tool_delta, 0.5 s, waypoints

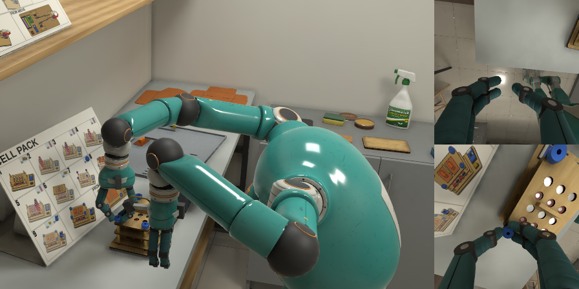R -217 756 1193, -1 100 0, 97 1 26, 9, tips 0 -13 145, 12 10 146, -12 15 146. L -76 687 934, 0 100 0, 14 0 99, 17, tips 0 18 145, 12 -17 146, -12 -17 147. Base. Camera 858, 2 41 91, 100 -6 0

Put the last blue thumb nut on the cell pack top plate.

R502503501500499632491t500511495i500495498m500492497 L500500500500500500501t500500500i500500500m500501500
